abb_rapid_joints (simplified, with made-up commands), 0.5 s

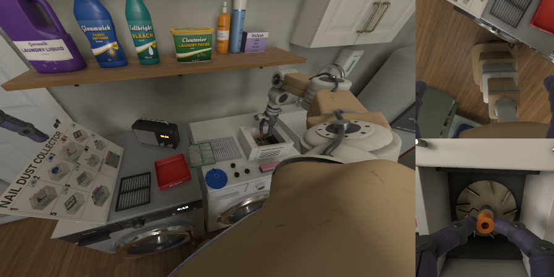R joints 62 79 -68 50 -82 0 95, 259 -686 121, 0 0 -100, 82 -57 0, 14, tips 0 -15 145, 0 15 146. L joints 156 -10 -147 72 -33 80 -88, 398 95 486, 0 0 -100, 0 -100 0, 126, tips 0 75 146, 0 -74 147. Torso joints 622. Base. Head -45 44. Camera 73 -62 645, 51 -51 -70, -71 -71 0
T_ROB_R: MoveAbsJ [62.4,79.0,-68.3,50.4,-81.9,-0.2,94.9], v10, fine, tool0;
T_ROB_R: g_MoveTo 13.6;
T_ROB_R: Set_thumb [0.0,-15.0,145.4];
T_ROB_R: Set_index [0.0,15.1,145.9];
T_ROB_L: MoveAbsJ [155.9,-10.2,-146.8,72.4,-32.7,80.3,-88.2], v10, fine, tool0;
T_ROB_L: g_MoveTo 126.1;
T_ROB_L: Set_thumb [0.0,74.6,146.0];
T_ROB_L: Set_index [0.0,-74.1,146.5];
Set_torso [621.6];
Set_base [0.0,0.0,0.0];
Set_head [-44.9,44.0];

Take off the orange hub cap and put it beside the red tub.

T_ROB_R: MoveAbsJ [95.7,84.3,-100.6,74.4,-85.2,1.7,106.7], v300, fine, tool0;
T_ROB_R: g_MoveTo 0.2;
T_ROB_R: Set_thumb [0.0,-2.5,140.6];
T_ROB_R: Set_index [0.0,-3.1,138.2];
T_ROB_L: MoveAbsJ [155.9,-10.1,-146.8,72.4,-32.7,80.2,-88.2], v10, fine, tool0;
Set_base [-0.1,-0.1,0.0];
